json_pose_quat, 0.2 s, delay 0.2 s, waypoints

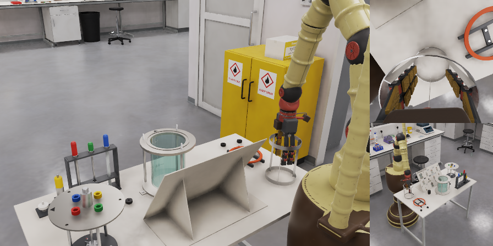R 412 -131 102, -2 1 -100, 91 -42 -2, 71. Base. Camera -375 920 810, 74 -53 -41, -58 -82 1
{"arm": {"position": [0.412, -0.131, 0.102], "rotation": [0.008, -0.842, -0.539, 0.007], "gripper": 0.071}, "base": [0.000, 0.000, 0.000]}

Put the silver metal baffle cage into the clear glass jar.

{"arm": {"position": [0.411, -0.132, 0.102], "rotation": [0.006, -0.840, -0.542, 0.004], "gripper": 0.089}, "base": [0.000, 0.001, 0.000]}
